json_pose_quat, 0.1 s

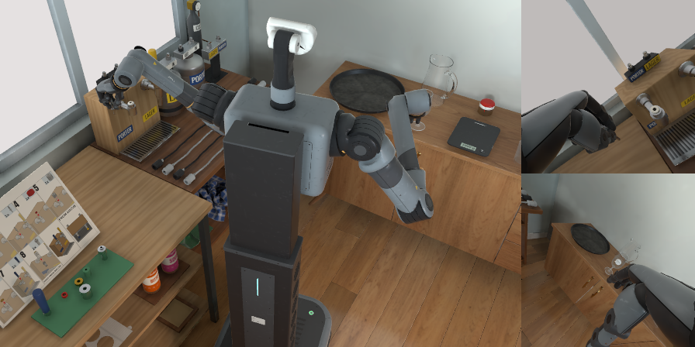R 512 -324 212, 0 0 -100, 100 0 0, 96, tips 17 -13 122, 29 106 123, 6 107 125, -18 107 121. L 203 653 309, 3 11 -99, -21 -97 -12, 0, tips 17 -40 123, 24 -52 124, 6 -58 125, -14 -43 57. Base. Camera -1064 -322 1395, 69 24 -68, 32 -95 -1
{"right": {"position": [0.512, -0.324, 0.212], "rotation": [0.000, 0.707, 0.707, 0.000], "gripper": 0.096, "thumb": [0.017, -0.013, 0.122], "index": [0.029, 0.106, 0.123], "middle": [0.006, 0.107, 0.125], "ring": [-0.018, 0.107, 0.121]}, "left": {"position": [0.203, 0.653, 0.309], "rotation": [0.058, -0.993, 0.106, -0.007], "gripper": 0.000, "thumb": [0.017, -0.040, 0.123], "index": [0.024, -0.052, 0.124], "middle": [0.006, -0.058, 0.125], "ring": [-0.014, -0.043, 0.057]}, "base": [0.000, 0.000, 0.000]}

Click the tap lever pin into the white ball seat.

{"left": {"position": [0.262, 0.652, 0.314], "rotation": [0.061, -0.986, 0.153, -0.013], "thumb": [0.018, -0.051, 0.118], "index": [0.024, -0.048, 0.122], "middle": [0.006, -0.045, 0.118], "ring": [-0.013, -0.043, 0.057]}}
